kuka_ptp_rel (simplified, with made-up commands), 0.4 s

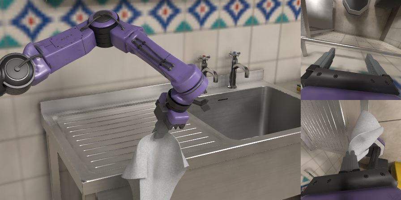R joints 150 65 -129 94 -159 129 -123, -93 -600 183, 49 17 -85, -87 0 -50, 2. L joints 137 -7 41 56 11 -104 70, 552 -6 351, 0 0 -100, 0 100 0, 94. Torso joints 839. Camera -1068 -110 683, 85 -40 -34, -43 -90 0

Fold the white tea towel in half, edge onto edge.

R: PTP_REL {A1 -3.43, A2 -1.82, A3 3.37, A4 3.16, A5 1.08, A6 -4.01, A7 1.88}
R: GRIP(3.6)
L: PTP_REL {A1 -0.06, A2 0.01, A3 -0.02, A4 -0.07, A5 0.00, A6 -0.02, A7 -0.03}
